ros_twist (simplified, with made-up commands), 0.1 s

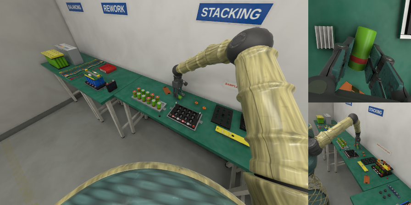R 879 -77 34, -11 -14 -98, -77 64 0, 31. Camera 132 14 645, 70 12 -70, 17 -99 0

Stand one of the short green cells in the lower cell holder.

twist: {linear: {x: -0.001, y: 0.012, z: 0.082}, angular: {x: 0.57, y: -0.16, z: 0.12}}
gripper: {position: 0.023}
